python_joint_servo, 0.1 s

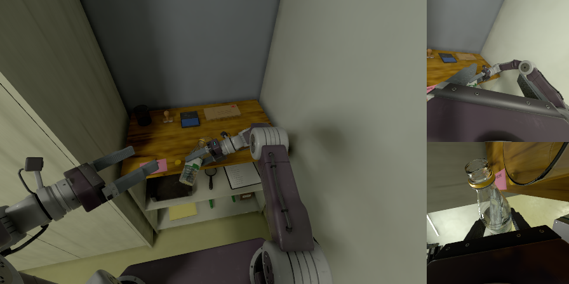R joints 9 69 69 67 81 125, 515 -17 876, -4 93 -38, 12 -37 -92, 60. L joints 46 -10 147 76 90 59, 337 110 1154, 58 -80 -16, -75 -60 29, 110. Torso joints 604. Camera 21 -15 1517, 68 -13 -73, -19 -98 0
right.servo_j([0.151, 1.205, 1.213, 1.170, 1.406, 2.184])
right.gripper.move(0.060)
left.servo_j([0.811, -0.169, 2.561, 1.327, 1.574, 1.030])
left.gripper.move(0.110)
torso.move(0.604)

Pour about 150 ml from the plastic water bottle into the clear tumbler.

right.servo_j([0.158, 1.224, 1.180, 1.175, 1.458, 2.239])
right.gripper.move(0.051)
